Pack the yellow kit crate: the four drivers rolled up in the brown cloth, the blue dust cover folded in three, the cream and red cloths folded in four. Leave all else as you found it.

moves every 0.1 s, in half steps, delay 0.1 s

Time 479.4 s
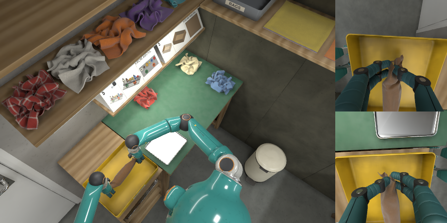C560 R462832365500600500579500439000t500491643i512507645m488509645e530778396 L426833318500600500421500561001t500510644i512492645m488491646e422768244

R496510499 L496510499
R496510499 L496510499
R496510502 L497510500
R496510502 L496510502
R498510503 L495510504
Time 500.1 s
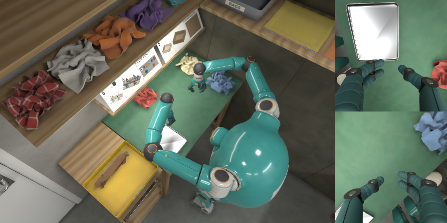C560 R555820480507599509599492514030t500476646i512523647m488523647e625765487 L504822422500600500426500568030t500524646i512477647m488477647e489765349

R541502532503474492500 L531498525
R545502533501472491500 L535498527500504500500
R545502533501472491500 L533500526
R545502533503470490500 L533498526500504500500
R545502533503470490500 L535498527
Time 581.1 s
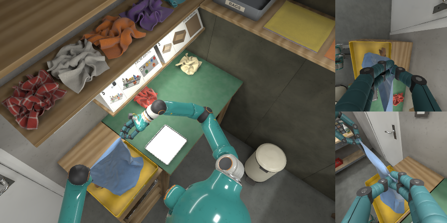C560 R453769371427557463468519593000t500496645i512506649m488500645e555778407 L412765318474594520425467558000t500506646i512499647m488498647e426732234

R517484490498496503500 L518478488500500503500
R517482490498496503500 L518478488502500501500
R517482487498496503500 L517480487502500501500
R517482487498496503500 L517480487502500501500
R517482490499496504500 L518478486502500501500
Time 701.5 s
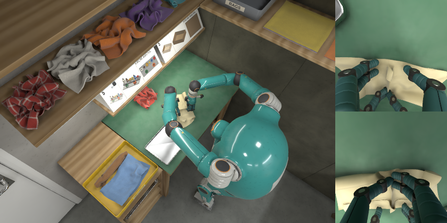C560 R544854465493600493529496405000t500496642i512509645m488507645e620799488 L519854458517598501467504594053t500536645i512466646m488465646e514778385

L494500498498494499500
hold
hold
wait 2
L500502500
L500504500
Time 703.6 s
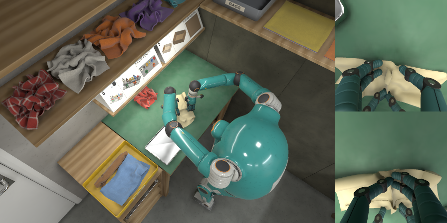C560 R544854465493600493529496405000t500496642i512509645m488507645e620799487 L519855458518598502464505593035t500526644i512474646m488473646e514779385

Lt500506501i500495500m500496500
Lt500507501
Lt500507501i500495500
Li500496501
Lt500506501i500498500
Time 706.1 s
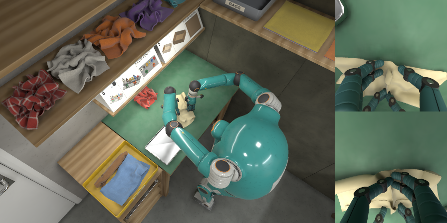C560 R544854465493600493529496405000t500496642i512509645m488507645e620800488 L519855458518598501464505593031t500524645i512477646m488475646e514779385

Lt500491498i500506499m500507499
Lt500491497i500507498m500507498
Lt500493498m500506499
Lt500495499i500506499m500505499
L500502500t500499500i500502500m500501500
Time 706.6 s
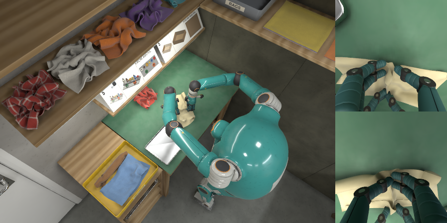C560 R544854465493600493529496405000t500496642i512509645m488507645e620800488 L519855458518598501464505593015t500515642i512482645m488483645e514779385

Lt500502502i500500501m500499501
Li500501501
L499504502
Lm500500501
L500504500
Lt500497499i500503499m500503499
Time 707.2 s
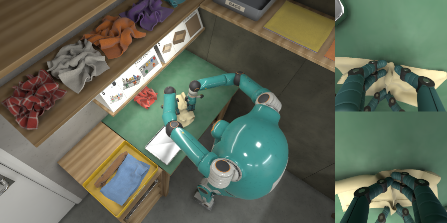C560 R544854465493600493529496405000t500496642i512509645m488507645e620799487 L519855458518598501464505593016t500516644i512483646m488482646e514779385

L499502502t500495498i500505499m500505499
Lt500493498i500506499
Lm500504499
hold
Lt500499501m500501500
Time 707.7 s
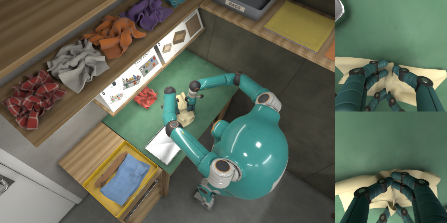C560 R544854465493600493529496405000t500496642i512509645m488507645e620800488 L519855458518598501464505593007t500510643i512485646m488487645e514779385

Lt500501501i500502500
Lt500502501m500499501
Lt500502501i500501500
L500502500t500503501m500499501
L502500501
L503498502t500502501
L508498503i500500501m500499500
L508500503t500502501i500499501
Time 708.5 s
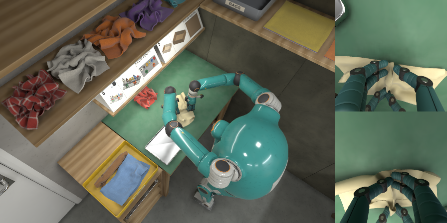C560 R544854465493600493529496405000t500496642i512509645m488507645e620800488 L519854458518598501464505593011t500514645i512486646m488485646e514779385

L508502503t500503501
Li500499500m500499500
L503502502t500503500i500499500
Lt500503500
hold
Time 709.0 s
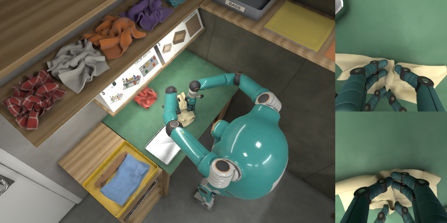C560 R544854465493600493529496405000t500496642i512509645m488507645e620799488 L521854459518598501464505593015t500517645i512484647m488484646e515779386

Lt500501500
hold
Lt500499500i500499500
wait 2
Lt500495500i500504500m500504500
hold
Lt500495500i500505500
Lt500495500i500505500m500504500
Lt500495500i500505500m500504500
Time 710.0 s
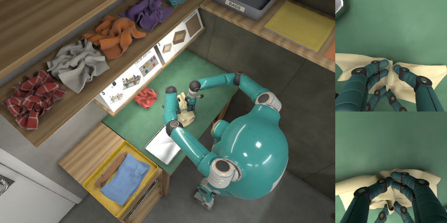C560 R544854465493600493529496405000t500496642i512509645m488507645e620799488 L521854459518598501464505593009t500513646i512487647m488487646e515779386

Lt500495500i500506500m500504500
Lt500494500i500506500m500505500
Lt500494499i500507499m500505500
Lt500493499i500502498m500506499
Lt500498499i500502498m500507499
Lm500505499
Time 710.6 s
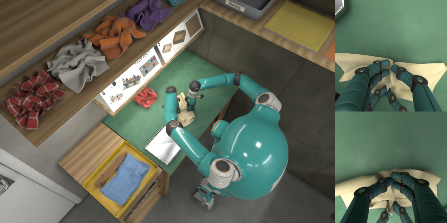C560 R544854465493600493529496405000t500496642i512509645m488507645e620799487 L521854459518598501464505593002t500509647i512489647m488490648e515779386

Lt500494497i500506498m500506497
Lt500490496i500509498m500508496
hold
hold
Li500507497
hold
hold
Lt500487493i500511495m500512495
Lt500480489i500516492m500517492
Lt500478487i500518491m500519491
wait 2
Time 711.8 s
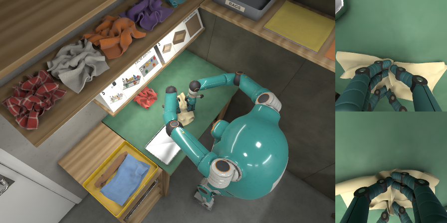C560 R544854465493600493529496405000t500496642i512509645m488507645e620799488 L521854459518598501464505593000t500506645i512494646m488491647e515779386

Lt500480489
hold
Rt500510495i500491496m500491496
Rt500512494i500489496m500490496
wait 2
Rm500489495
R499502502 L498502499
R499498502t500512493 L498498499
R500494503i500489495 L497494500
R500488503 L497488500
R500484500 L500486500i500509496
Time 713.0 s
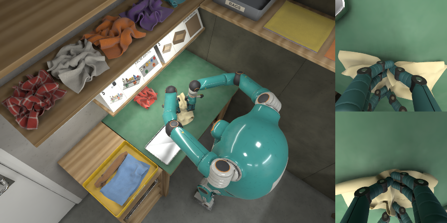C560 R544854466493600494529496405000t500496643i512507645m488507645e620799488 L520853459518598501464505593000t500504644i512500643m488491647e514778386

R498484499 L500484500i500506497
R500484500 L500484500
R500484500 L498484499
R501484498 L498486499
R501484498i500490496 L498486499
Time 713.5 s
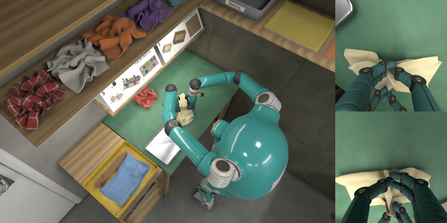C560 R544849466493600494529496405000t500496643i512507645m488507645e620797489 L520849459518598501464505593000t500503644i512503642m488491647e513776385

R500486500 L500486500
R499490502 L500490500
R500494500 L500494500
R500498500
hold
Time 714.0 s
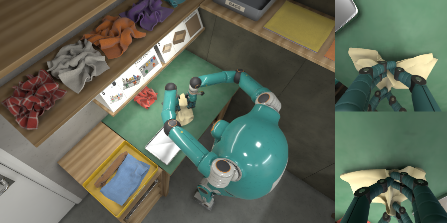C560 R544846466493600494529496405000t500496643i512507645m488507645e619796489 L520846458518598501464505593000t500503644i512503642m488491647e512774385

hold
hold
R500496500 L500496500
R500492500 L500492500
R500486500 L500484500
R501482498 L500480500
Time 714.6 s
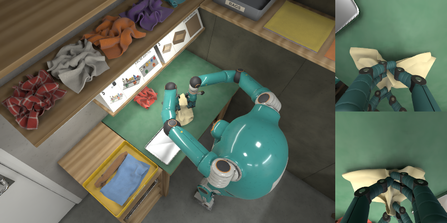C560 R544845466493600494529496405000t500496643i512507645m488507645e619795489 L520845459518598501464505593000t500503644i512503642m488491647e512773385

R501478498 L500478500
R500478500 L501480498
R502478501 L501480498
R502478501 L500480500
R502480501 L500478500
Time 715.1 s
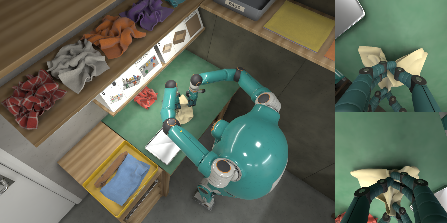C560 R544839466493600494529496405000t500496643i512507645m488507645e619793490 L520839458518598501464505593000t500503644i512503642m488491647e510770384

R500480500 L500478500
R500478500 L500480500
R500478500 L500480500
R500484500 L500484500
R500490500 L499488502
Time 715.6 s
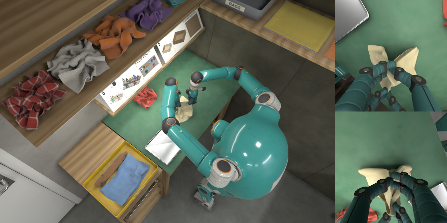C560 R544833466493600494529496405000t500496643i512507645m488507645e618790491 L520833458518598501464505593000t500503644i512503642m488491647e509767384

R500494500
L500498500
hold
hold
hold
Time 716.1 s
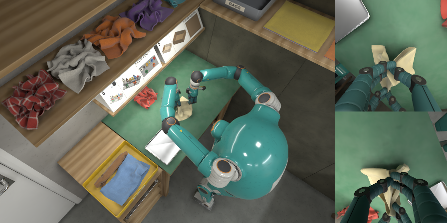C560 R544832466493600494529496405000t500496643i512507645m488507645e618789491 L520832459518598501464505593000t500503644i512503642m488491647e509766384

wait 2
R500494500500498500500 L500492500
R500484500500496500500 L500484500500496500500
R501474498500494500500 L500476497500494500500
R500470497500494500500 L499470494498494499500
R499468494500494500500e493472507 L499466492498494499500
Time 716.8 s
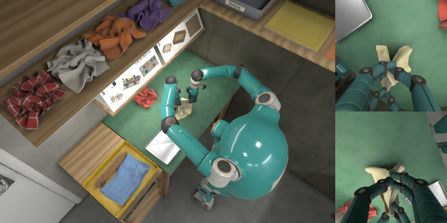C560 R544828466493600494533496406000t500496643i512507645m488507645e617788492 L520828458518598502462505592000t500503644i512503642m488491647e509764383

R497468493500494500500e493462510 L499466492500494500500
R497468493500494500500e491468506 L498468489500492500500
R497468490498492499500e490478503 L498470486501492498500
R498470489498492499500e490472503 L497470483501494498500
R497472488500492500500e492464504 L498472482500494500500
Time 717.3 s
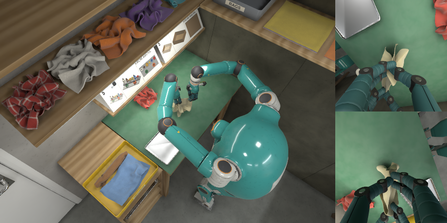C560 R544819463494600493539496408000t500496643i512507645m488507645e615780493 L519819455518598503456505589000t500503644i512503642m488491647e505759379

R497470488502490501500e490468503 L497470480499490502500
R497474488502486501500 L498474479500488503500
R494478484502484501500 L498478476503484502500
R494478481503482502500 L498478472503482502500
R492482480505482504500 L499482470502484504500
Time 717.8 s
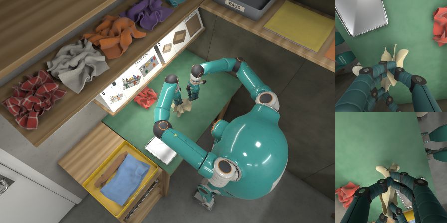C560 R542812460493600493549497413000t500496643i512507645m488507645e612774494 L519812449516599507446503584000t500503644i512503642m488491647e499755373

R492484480505482504500e488480499 L499484470502486504500
R492486480503484502500e488474499 L501486468502486504500
R492486480503486502500e490476497 L501488468502488504500
R492488480502486504500e486486495 L501488468502488504500
R492490480500486503500e485492494 L501490468502488501500
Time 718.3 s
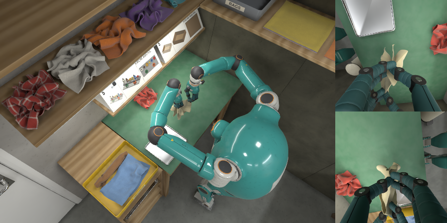C560 R540808454491600496562502422000t500496643i512506645m488507645e608768493 L519808441510599511435498576000t500503644i512503642m488491647e494750363

R491492479502488501500 L500492466502490501500
R491490479503488502500 L500490466500490503500
R492490480503488502500 L499490467500490503500
R492492480503488502500 L501490468500490503500
R491492479502490501500 L502492467503490502500
